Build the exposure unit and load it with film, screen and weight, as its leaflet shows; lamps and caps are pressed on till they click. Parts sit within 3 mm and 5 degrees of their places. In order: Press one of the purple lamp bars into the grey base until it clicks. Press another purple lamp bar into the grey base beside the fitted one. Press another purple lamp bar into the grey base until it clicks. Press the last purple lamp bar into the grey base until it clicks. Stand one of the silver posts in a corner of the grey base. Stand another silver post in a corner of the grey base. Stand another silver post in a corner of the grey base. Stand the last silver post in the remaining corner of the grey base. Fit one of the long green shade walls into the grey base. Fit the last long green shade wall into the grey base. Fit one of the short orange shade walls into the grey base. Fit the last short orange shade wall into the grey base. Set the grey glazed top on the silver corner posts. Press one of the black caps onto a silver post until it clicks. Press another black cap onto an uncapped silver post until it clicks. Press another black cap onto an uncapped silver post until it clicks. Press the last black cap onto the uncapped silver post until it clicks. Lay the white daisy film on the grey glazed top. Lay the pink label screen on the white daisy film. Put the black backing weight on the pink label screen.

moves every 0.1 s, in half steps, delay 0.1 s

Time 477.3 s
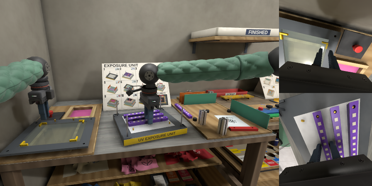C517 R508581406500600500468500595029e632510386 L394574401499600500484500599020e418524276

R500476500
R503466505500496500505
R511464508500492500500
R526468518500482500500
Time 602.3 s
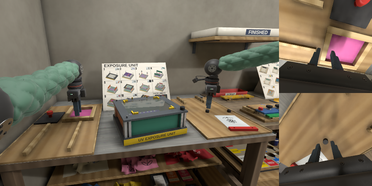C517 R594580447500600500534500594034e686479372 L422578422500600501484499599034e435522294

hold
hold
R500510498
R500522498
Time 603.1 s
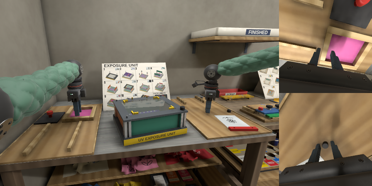C517 R594587448500600500534500594034e685482372 L422578422500600501484499599034e435522294

R500496498
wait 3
R500496498500500500466
hold
hold
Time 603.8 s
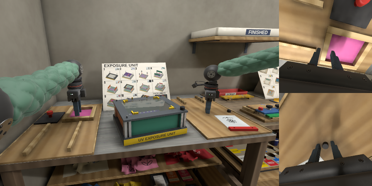C517 R594587448500600500534500594034e685483372 L422578422500600501484499599034e435522294

hold
hold
hold
R498486498
R498470498
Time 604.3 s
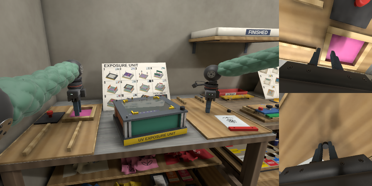C517 R594587448500600500534500594019e685483372 L422578422500600501484499599034e435522294

R482454495
R456444494500502500500
R426442493500504500500
R396442493500506500500
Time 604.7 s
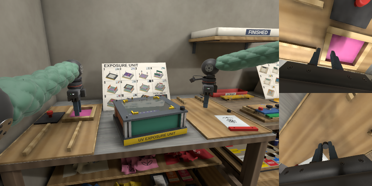C517 R588577447500600500535500594019e684481373 L422578422500600501484499599034e435522294

R384448493e423538541
R376448492500504500500
R376446490500506500500
R376444488500506500500
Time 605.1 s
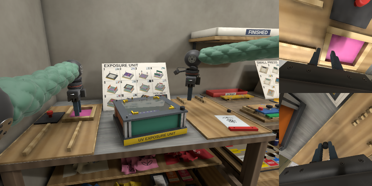C517 R563567446500600500539500592019e672487380 L422578422500600501484499599034e435522294

R380446491500506500500
R380448491502506500500
R394458493502506500500
R414472494
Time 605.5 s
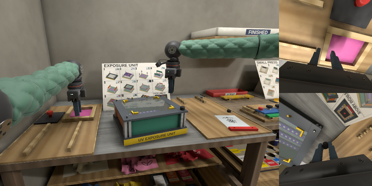C517 R534555445500600500543500590019e649495389 L422578422500600501484499599034e435522294

R448494495500502500500
R475514494e460512508
R492518497
R498508498
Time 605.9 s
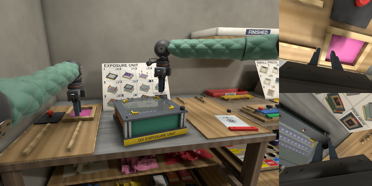C517 R527557444500600500544500590019e642496391 L422578422500600501484499599034e435522294

hold
hold
hold
hold
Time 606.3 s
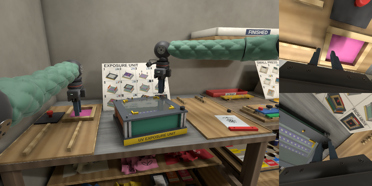C517 R527557444500600500544500590019e642496391 L422578422500600501484499599034e435522294

hold
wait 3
R499502496
R499508496
R501512496
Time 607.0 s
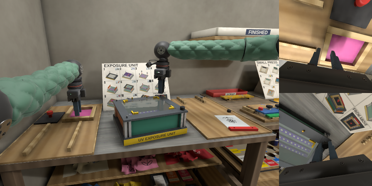C517 R527558444500600500544500590019e642497391 L422578422500600501484499599034e435522294

R500512498
R500508498
hold
hold
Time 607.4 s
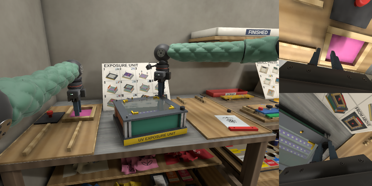C517 R527561444500600500544500590019e642498390 L422578422500600501484499599034e435522294

hold
R500504498
R500512498
R500516498
R500520498
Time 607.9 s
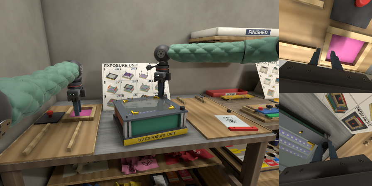C517 R527562444500600500544500590019e642498390 L422578421500600501484499599034e435522294

R500522498
R500518498
R500506498
R500494498
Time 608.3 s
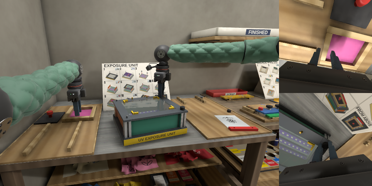C517 R527562444500600500544500590019e641498390 L422578422500600501484499599034e435522295

R500492498
hold
hold
R501494494
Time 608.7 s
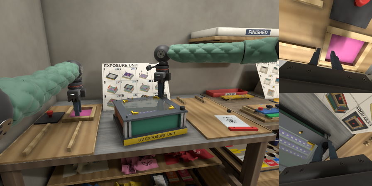C517 R527562444500600500544500590019e642498390 L422578422500600501484499599034e435522294

hold
hold
hold
R499494494498500500510
hold
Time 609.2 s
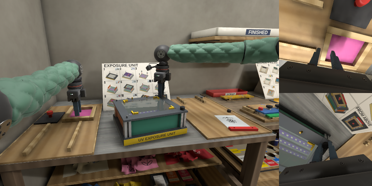C517 R527562444500600501544499590019e642498390 L422578422500600501484499599034e435522294

hold
R501494496
R500488498
R502474500
